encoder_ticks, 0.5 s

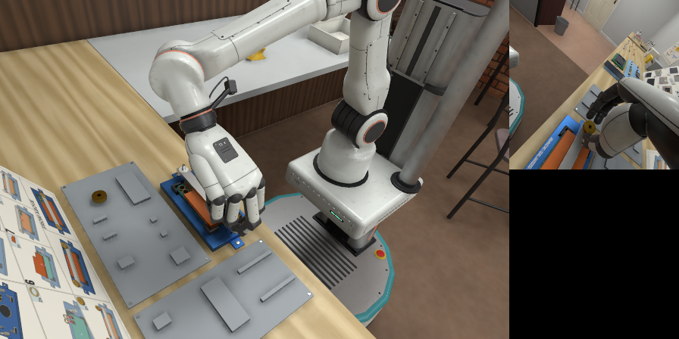R joints 9 12 100 7 98 -147, 529 53 72, 1 2 -100, -13 99 2, 30, tips 21 40 177, 34 92 178, 9 92 178, -14 57 94, -30 56 84. Torso joints 323. Base. Camera 837 396 616, -53 -52 -67, -77 63 12
2154,2190,3184,2129,3162,375,30,21,40,177,34,92,178,9,92,178,-14,57,94,-30,56,84,323,0,0,2048

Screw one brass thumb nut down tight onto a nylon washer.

2152,2198,3176,2121,3170,379,20,21,46,177,34,87,178,9,86,178,-14,57,93,-30,56,84,323,0,0,2048
